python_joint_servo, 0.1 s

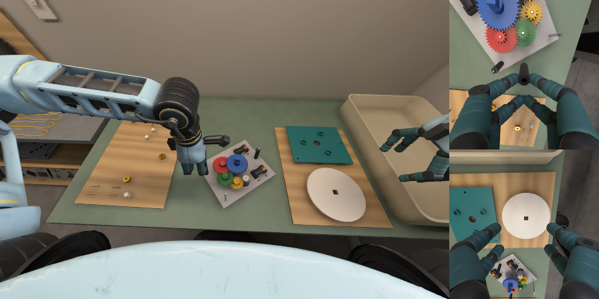R joints 127 102 -102 125 -81 115 26, 311 -414 1039, 0 0 -100, -100 0 0, 64, tips 19 -40 131, 19 40 131, -19 40 131, -19 -40 131. L joints 109 40 -102 132 -78 81 -86, 322 90 961, 1 1 -100, -100 -9 -1, 10, tips 19 13 131, 19 -14 131, -19 -6 130, -19 6 130. Torso joints 664. Base. Camera 123 2 1351, 55 2 -84, 4 -100 0
right.servo_j([2.220, 1.776, -1.774, 2.190, -1.416, 1.999, 0.460])
right.gripper.move(0.064)
right.move_thumb(0.019, -0.040, 0.131)
right.move_index(0.019, 0.040, 0.131)
right.move_middle(-0.019, 0.040, 0.131)
right.move_ring(-0.019, -0.040, 0.131)
left.servo_j([1.910, 0.698, -1.772, 2.299, -1.370, 1.422, -1.494])
left.gripper.move(0.010)
left.move_thumb(0.019, 0.013, 0.131)
left.move_index(0.019, -0.014, 0.131)
left.move_middle(-0.019, -0.006, 0.130)
left.move_ring(-0.019, 0.006, 0.130)
torso.move(0.664)
base.move(0.000, 0.000, 0.000)

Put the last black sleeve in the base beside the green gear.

right.move_thumb(0.019, -0.040, 0.130)
left.servo_j([1.893, 0.495, -1.701, 2.309, -1.341, 1.398, -1.504])
left.gripper.move(0.000)
left.move_thumb(0.019, 0.006, 0.129)
left.move_index(0.019, -0.002, 0.126)
left.move_middle(-0.019, 0.002, 0.126)
left.move_ring(-0.019, -0.002, 0.126)
